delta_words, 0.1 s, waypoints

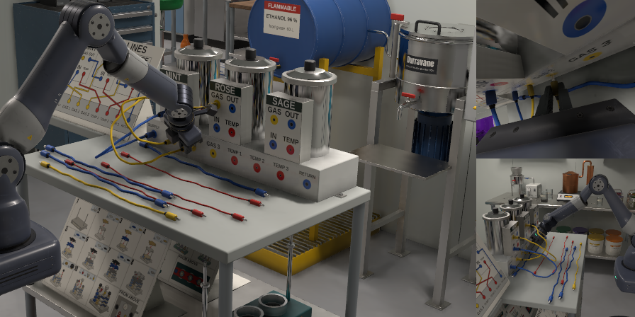R -129 654 2026, 3 75 66, 63 50 -59, 13. Base. Camera 703, 1 32 95, 100 -2 0

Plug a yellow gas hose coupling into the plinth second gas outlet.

R right 8 down 1 away 8 tipaway 1 cw 1 tipright 1 close 13 B500500500
